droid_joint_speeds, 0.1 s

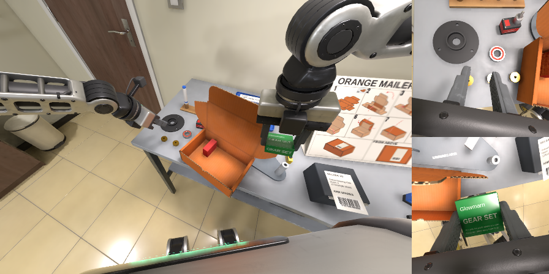R joints 120 53 -106 137 110 -93 109, 276 -203 238, -5 -16 -99, -47 -87 17, 55. L joints 104 43 -124 109 73 -33 30, 496 108 130, 41 -40 -82, -73 -69 -3, 30. Torso joints 426. Base. Head -8 52. Camera 114 -10 492, 61 -9 -78, -14 -99 0

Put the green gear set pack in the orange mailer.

[-0.29, -0.72, -0.34, -0.13, -0.74, 0.46, 1.09, 0.59, 0.01, 0.00, 0.00, 0.01, 0.00, -0.01, 0.00, 0.73, -0.004, 0.000, 0.000, 0.00, 0.00, 0.00]
